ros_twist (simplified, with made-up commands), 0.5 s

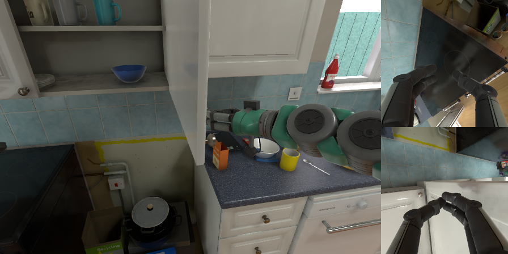R 516 -95 1312, 76 62 -18, -63 77 0, 0, tips 0 -6 144, 12 3 146, -12 3 146. L 566 589 1132, 55 40 -74, -62 -41 -67, 30, tips 0 24 146, 12 -23 147, -12 -23 146. Camera 41 -6 1521, 89 -6 -46, -7 -100 0

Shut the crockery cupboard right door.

right_twist: {linear: {x: -0.010, y: 0.141, z: -0.001}, angular: {x: -0.01, y: 0.01, z: 0.17}}
right_gripper: {position: 0.000}
right_thumb: {thumb_x: 0.000, thumb_y: 0.000, thumb_z: 0.000}
right_index: {index_x: 0.000, index_y: 0.000, index_z: 0.000}
right_middle: {middle_x: 0.000, middle_y: 0.000, middle_z: 0.000}
left_twist: {linear: {x: 0.000, y: 0.000, z: 0.000}, angular: {x: 0.00, y: 0.00, z: 0.00}}
left_gripper: {position: 0.030}
left_thumb: {thumb_x: 0.000, thumb_y: 0.000, thumb_z: 0.000}
left_index: {index_x: 0.000, index_y: 0.000, index_z: 0.000}
left_middle: {middle_x: 0.000, middle_y: 0.000, middle_z: 0.000}
